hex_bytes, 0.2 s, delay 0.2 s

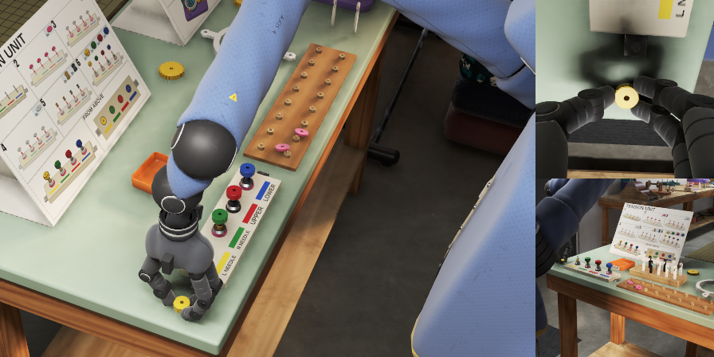R -78 1188 938, 1 100 0, 93 -1 -36, 18, tips 0 -21 177, 15 19 178, -15 18 178. Base. Camera 2071, 4 69 72, 100 -6 0

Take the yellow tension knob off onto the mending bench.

800800800800800800CE98007BB80180083E802800846805800800800
